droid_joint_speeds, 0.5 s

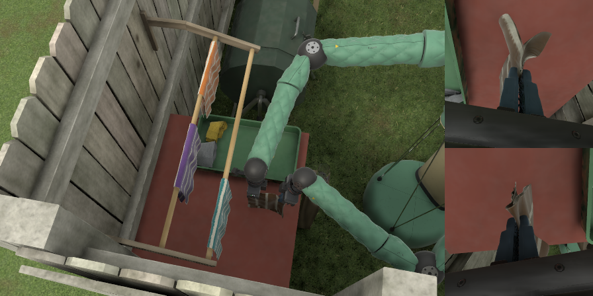R joints 85 34 -96 75 -91 72 77, 962 -191 184, 8 11 -99, -58 -80 -13, 3. L joints 66 14 -72 86 48 -85 30, 874 -127 186, 35 -10 -93, 56 82 12, 4. Torso joints 845. Base. Camera 1178 288 1820, -10 -40 -91, -91 41 -8

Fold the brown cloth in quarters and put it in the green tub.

[0.00, 0.04, 0.00, 0.04, -0.01, -0.01, 0.00, 0.99, 0.00, -0.03, -0.01, 0.00, -0.01, -0.02, 0.03, 1.00, -0.001, 0.000, 0.000, 0.000]
